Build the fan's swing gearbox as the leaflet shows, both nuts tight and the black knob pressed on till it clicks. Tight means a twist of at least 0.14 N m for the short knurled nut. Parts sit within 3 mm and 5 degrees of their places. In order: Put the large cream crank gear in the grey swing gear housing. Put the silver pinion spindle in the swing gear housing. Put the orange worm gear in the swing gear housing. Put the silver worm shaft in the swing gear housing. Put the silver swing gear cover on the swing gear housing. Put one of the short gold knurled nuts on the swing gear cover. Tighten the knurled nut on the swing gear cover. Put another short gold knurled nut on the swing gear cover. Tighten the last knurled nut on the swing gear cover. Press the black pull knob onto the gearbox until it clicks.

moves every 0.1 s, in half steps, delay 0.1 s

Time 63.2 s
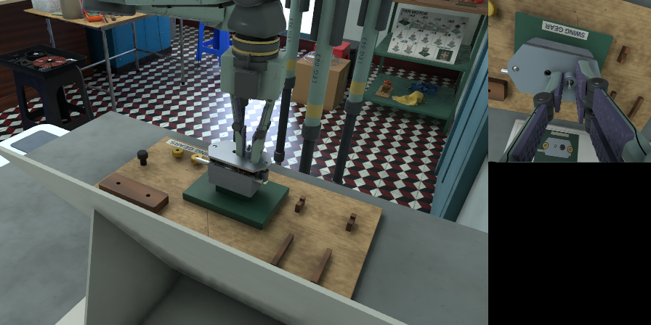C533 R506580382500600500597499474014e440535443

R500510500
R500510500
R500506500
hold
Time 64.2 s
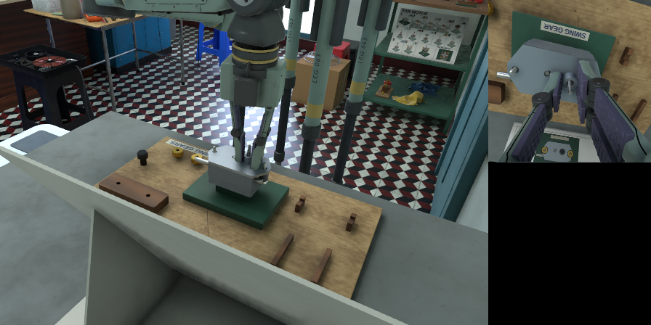C533 R506582382500600500597499474019e440537443

hold
hold
R500494500
R500486500
R500474500
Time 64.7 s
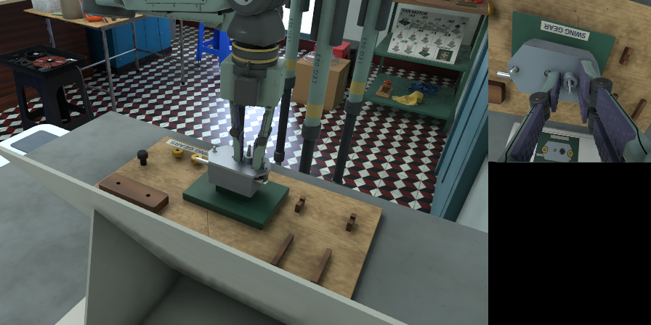C533 R506582382500600499597499474020e440536443

R500468500500498500514
R499470502500496500500
R496474505500492500500
R485472516500484500500e492476519
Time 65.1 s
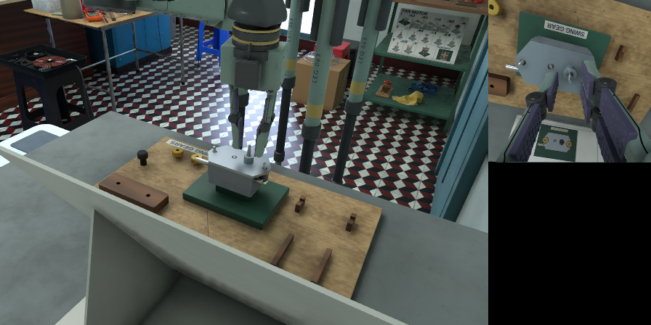C533 R506576383501600499597499476029e441534443

R471470531502476501500e482464539
R454476548502470501500e468476556
R443488562500466500500
R441508565500466500500e451508578
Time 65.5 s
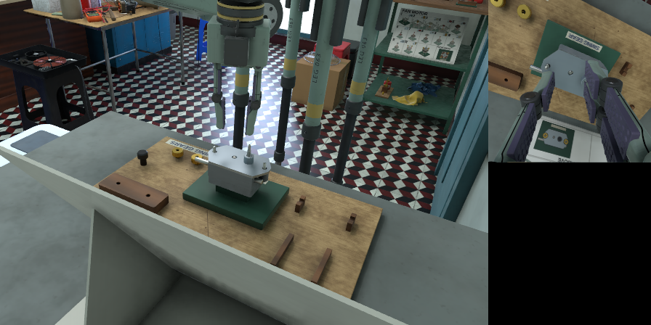C533 R498570390500600500600500495034e437529451

R442530564500466500500e458502582
R449556554502464501500e462526567
R458574546503466500500e465548554
R470578532503470500500
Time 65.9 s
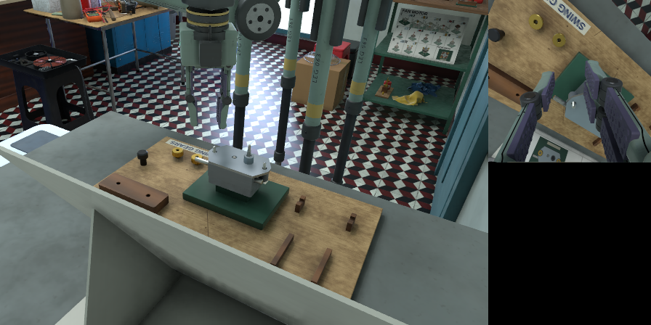C533 R487578403500600499598500521034e427532467

R479570524500476500500
R486554517500484500500
R491534508500492500500
R498516503
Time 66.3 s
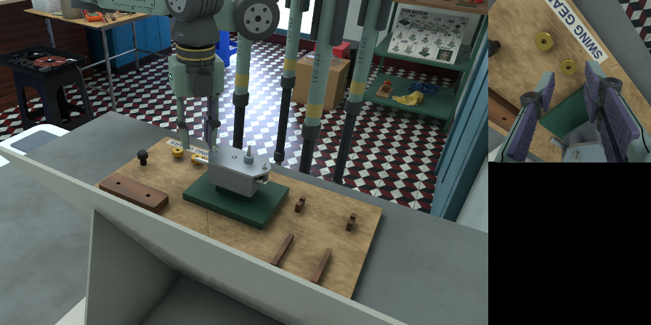C533 R483592408500600500594500535034e422542474

hold
hold
hold
R498510499
R497522500
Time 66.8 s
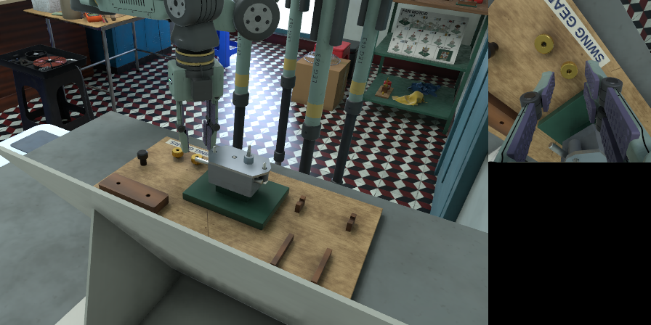C533 R482593408500600500593500536034e422543475

R499524502502500501500
R500520500
R500516500
R500512500
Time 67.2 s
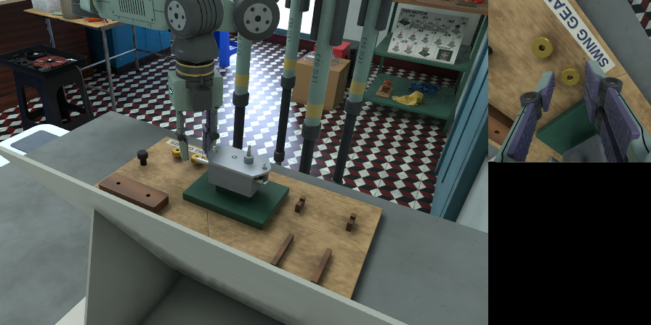C533 R482598408500600501593500536034e422545474

R500506500
R500502500
hold
R500500500500500500466
hold
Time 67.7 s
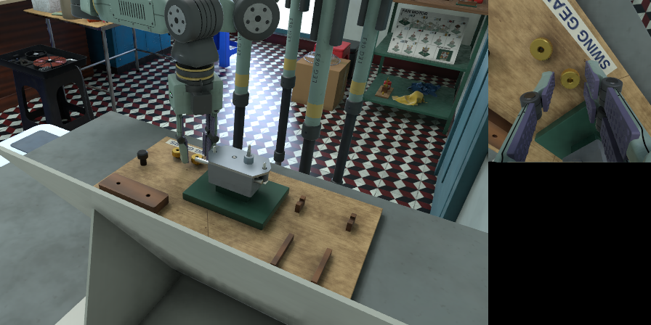C533 R482599408500600501593500536034e422546474

hold
hold
hold
hold
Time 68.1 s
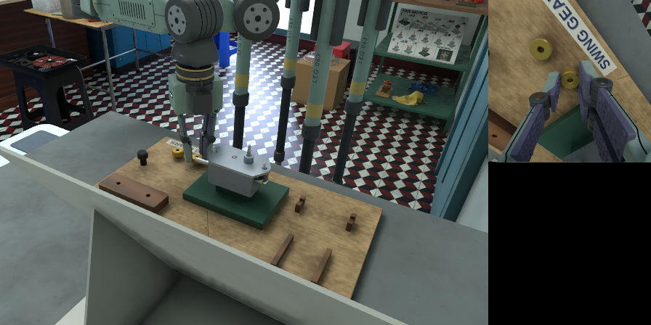C533 R482599408500600501593500536020e422546474

hold
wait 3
R500496500
R500492500
R500486500
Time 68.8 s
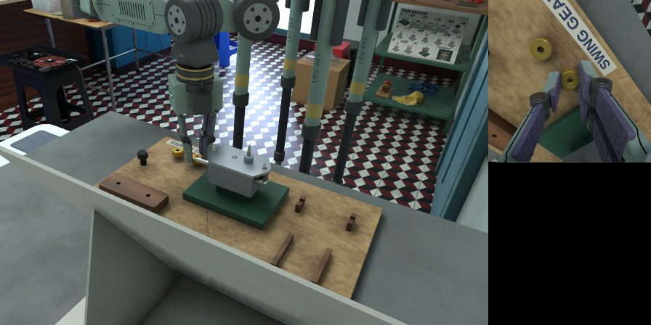C533 R482599408500600501593500536019e422546474

R500480500
R502476497500498500500
R508472493500496500500
R514456486500494500500
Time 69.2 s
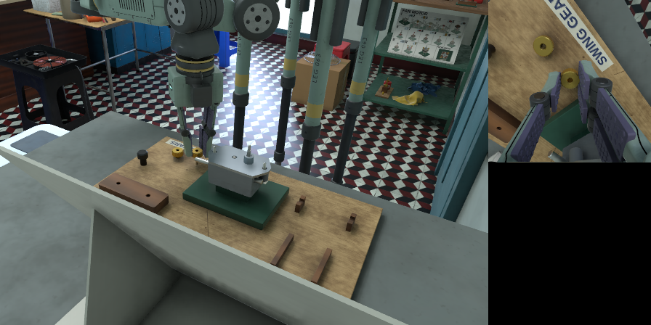C533 R482595408500600500593500536019e422544474

R520438478500492500500
R527422473500490500500
R532414469500488500500
R538422461500488500500
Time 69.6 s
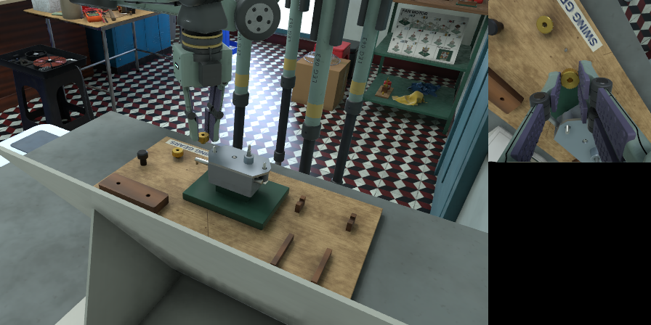C533 R487582404500600500591500542019e425537468

R546436452500486500500
R555462444500486500500
R564480435500488500500
R568498434499488502500
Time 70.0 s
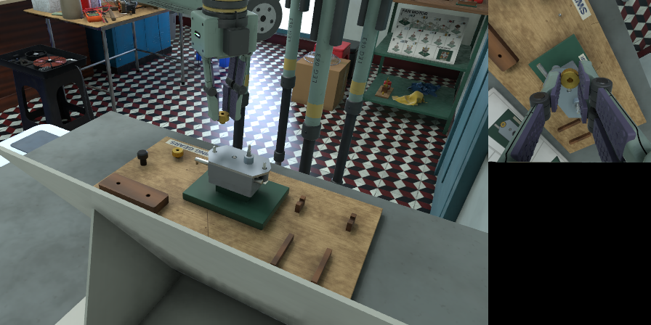C533 R496569394500600501586500550019e434530455

R562510437497488500500
R552522447497490500500
R537530463498492499500
R519530479498494499500
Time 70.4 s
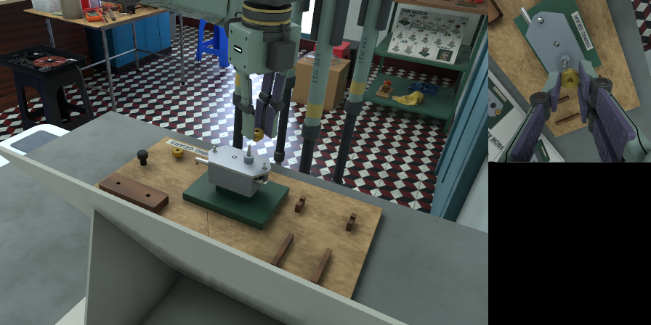C533 R509570381499600501582500557019e445529440

R506526492
R501514498
hold
R500500500
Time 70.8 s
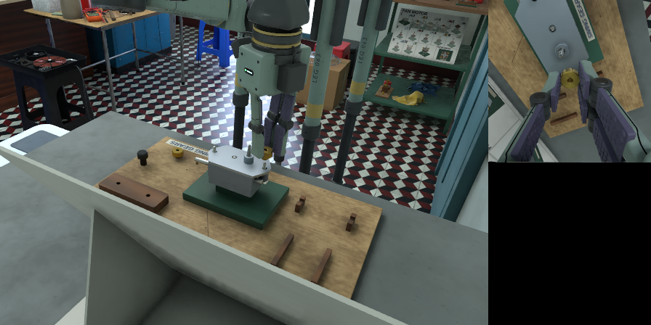C533 R512575378500600500580500560019e446532437

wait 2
R499504502
R500508503500498500500
R500510500
R500508500
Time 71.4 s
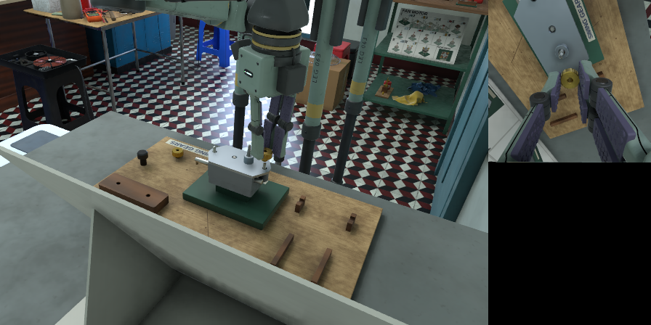C533 R512576378500600500580500560019e446532438

R500508500
R500508500
R500508500
R500508500
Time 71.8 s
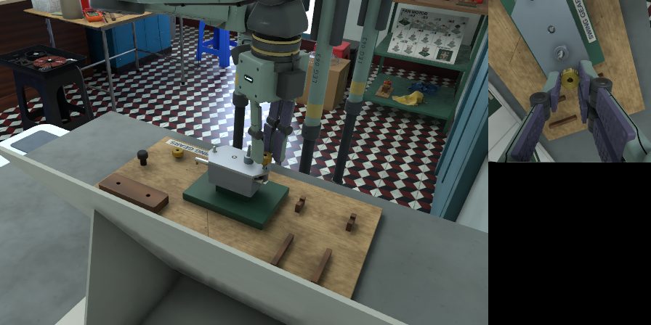C533 R512578378500600500580500560019e446533437

hold
hold
R500502500500546500500
R499502502500590500500
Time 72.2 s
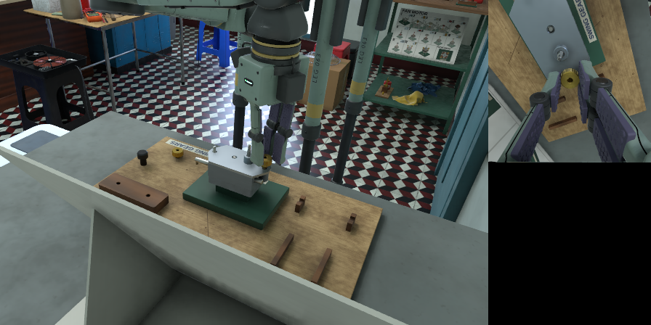C533 R512579378500600500580500560019e446534437

R499502502500608500500
R499502502500612500500e504464511
R499502502500608500500
R500502500500608500500
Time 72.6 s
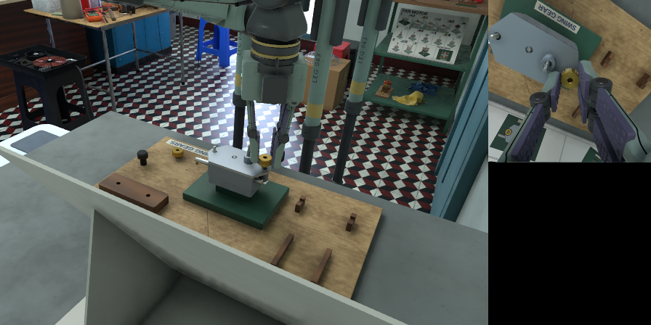C533 R512579378500600500600500492019e446528439

R500502500502612501500
R502502501500610500500e502496501
R502502501500610500500
R500502500500608500500e498512496
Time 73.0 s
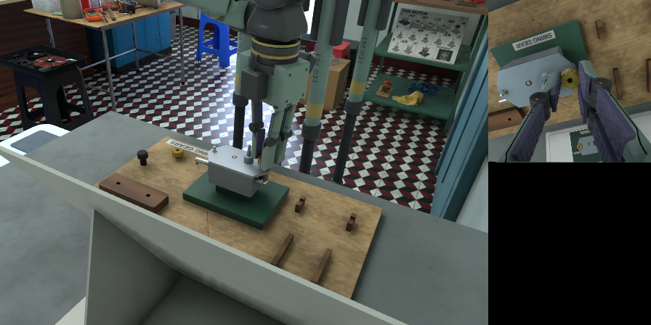C533 R512579378500600500563500422019e447523441

R500502500500612500500
R500502500500608500500e502496501
R500502500500610500500e500506497
R500502500500612500500
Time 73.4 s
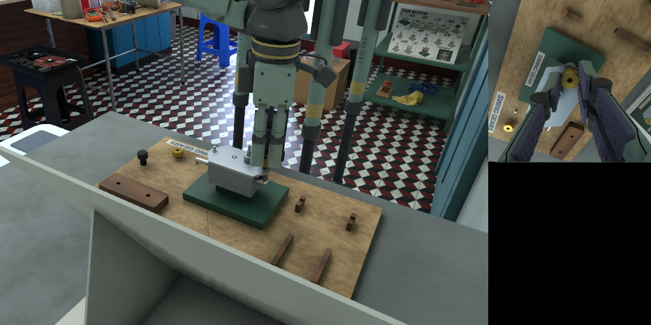C533 R512579378500600500489500401019e447523441

R500502500500612500500e501500498
R500502500500602500510e501506496
R500502500500566500505
hold
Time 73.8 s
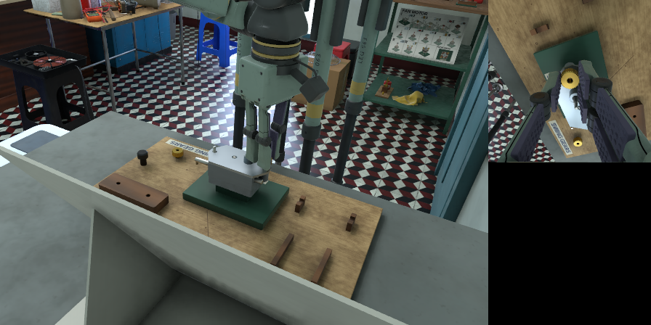C533 R512579378500600500421500439020e447524441

hold
R500500500500492500500
R500500500500452500500
R500500500500408500500
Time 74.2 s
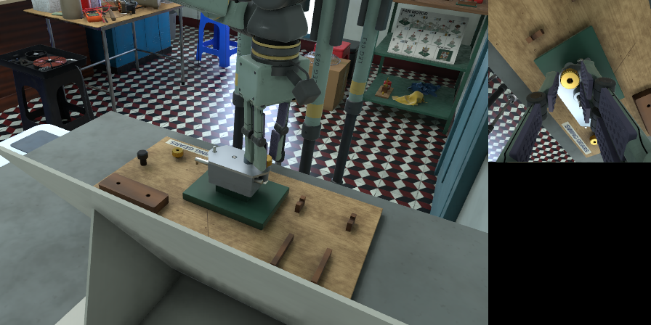C533 R512579378500600500416500446025e447524441

R500500500500386500500
R500500500500382500500
R500500500500382500500
R500500500500382500500
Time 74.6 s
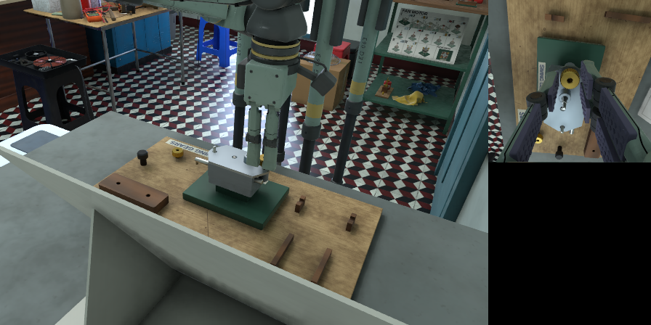C533 R512579378500600500475500403025e446530439

R500500500502382501500
R501500498500384500500e502502497
R500502500500382500500
R497500500499384502500e500508497
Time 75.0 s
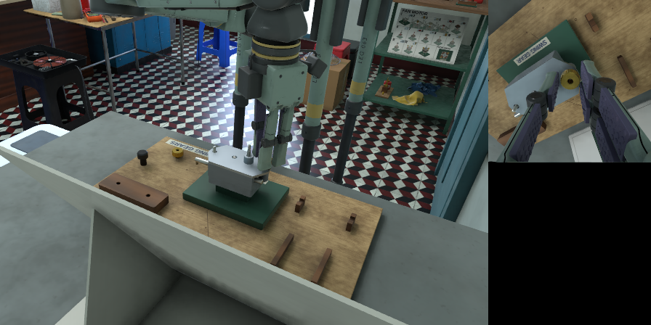C533 R512579378500600500558500418025e446534437

R500500500500384500500e502492501
R501500498500384500500
R500500500500382500500
R500502500500392500476
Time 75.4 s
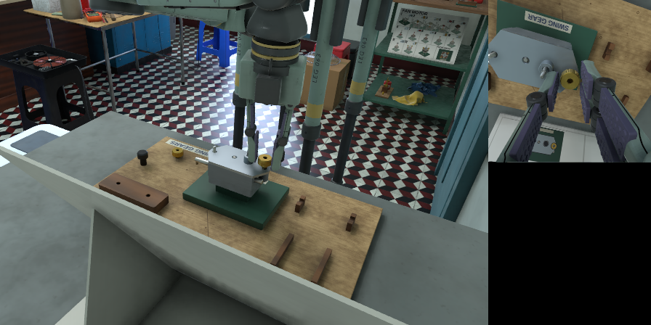C533 R512579378500600500598500479025e445534437

R500500500500430500500
R500500500
hold
hold
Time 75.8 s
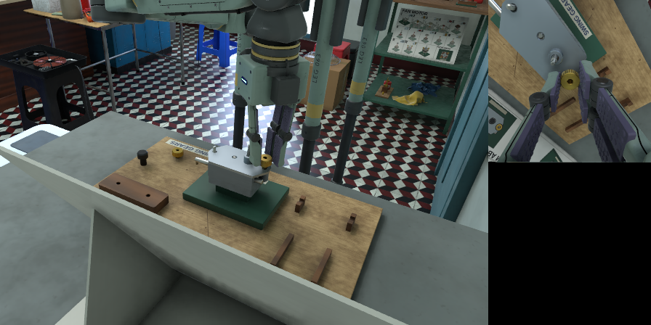C533 R512579378500600500591500541020e445538436

hold
R500500500500508500500
R500500500500548500500
R500500500500590500500e501472508
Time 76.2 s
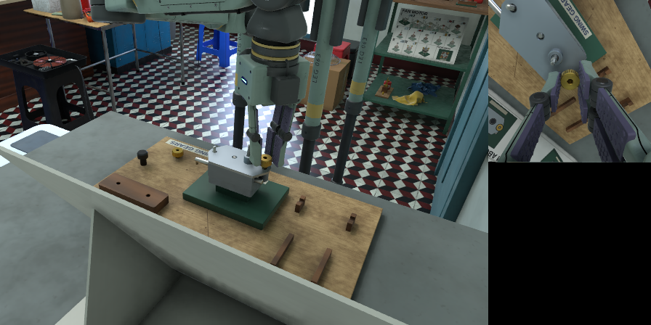C533 R512579378500600500592500539020e445537436

R500500500500612500500
R500500500500618500500
R500500500500618500500
R500500500500616500500
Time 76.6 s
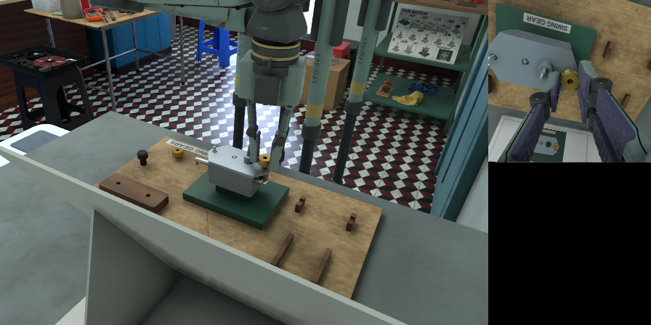C533 R512579378500600500594500466020e446531438

R500500500500620500500
R500500500500618500500
R500500500500616500500e503480505
R500500500500618500500e502494501
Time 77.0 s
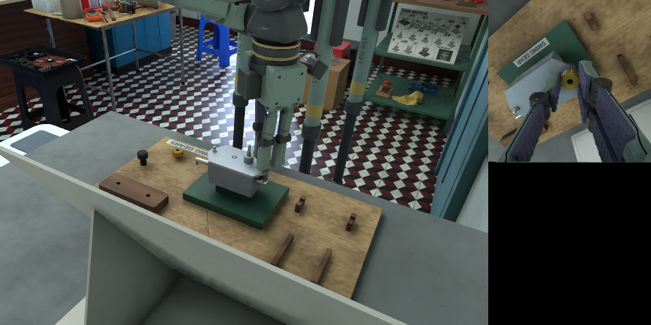C533 R512579378500600500546500411020e446525440

R500500500500616500500
R500500500500618500500e501502498
R500500500500616500500e500504497
R500500500500610500500e501500498
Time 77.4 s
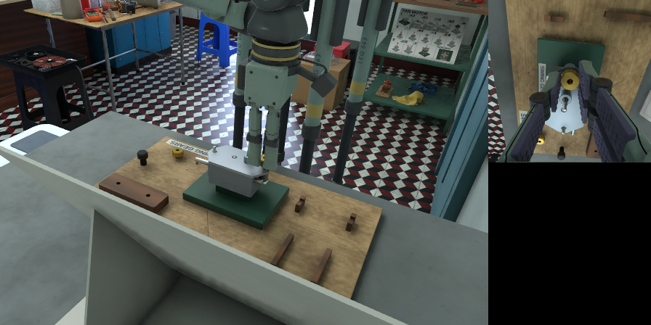C533 R512579378500600500453500412020e447524441

R500500500500572500500
hold
hold
hold
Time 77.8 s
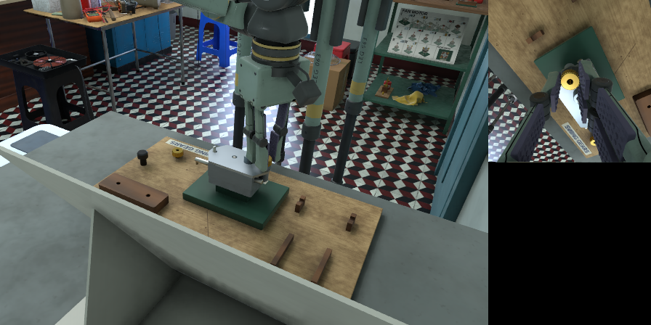C533 R512579378500600500415500447020e447523441

R500500500500500500510
R500500500500500500504
hold
hold
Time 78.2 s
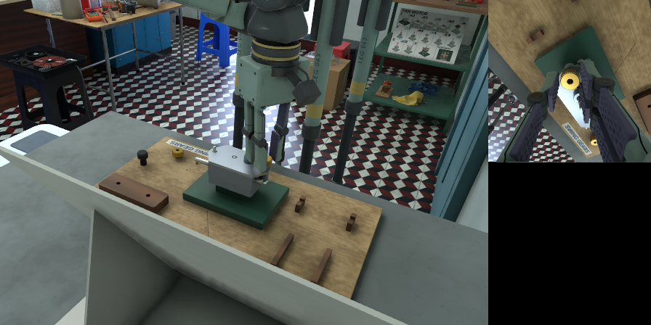C533 R512579378500600500415500447024e447523441

R500500500500474500500
R500500500500430500500
R500500500500396500500
R500500500500384500500
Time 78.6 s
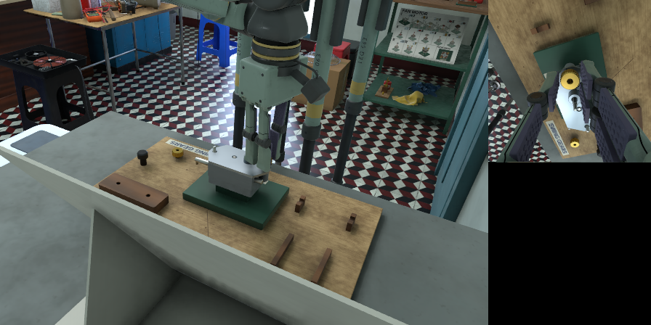C533 R512579378500600500429500429024e446525440

R499500502502386501500
R499500502502384501500
R500500500500386500500
R500500500500384500500
